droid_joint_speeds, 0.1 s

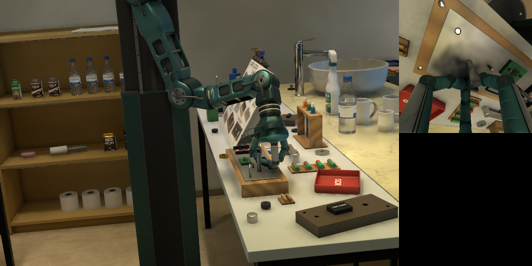R joints -58 15 91 -26 -88 -125, 318 325 870, -14 0 -99, -99 -1 14, 4, tips 0 -8 134, 11 6 137, -10 6 136. Torso joints 758. Base. Camera 1736 48 1373, -96 5 -26, 7 100 -7

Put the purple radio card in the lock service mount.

[0.00, 0.00, 0.00, 0.00, 0.00, 0.00, 0.97, 0.000, -0.022, 0.012, 0.070, 0.030, 0.040, -0.070, 0.030, 0.040, 0.000, 0.000, 0.000, 0.00]
